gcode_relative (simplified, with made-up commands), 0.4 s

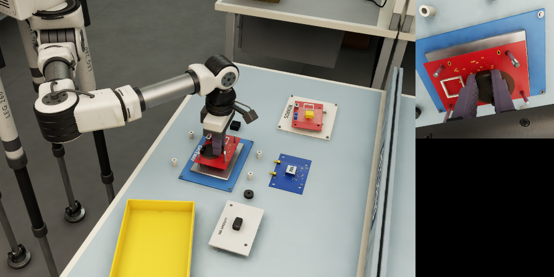R 700 77 50, 0 0 -100, 28 -96 0, 19. Base. Camera 1214 -689 837, -45 63 -63, 81 59 1

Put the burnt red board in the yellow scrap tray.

G91 G1 X0.4 Y-2.7 Z44.7 A0.0 B0.0 C0.0 S13.4
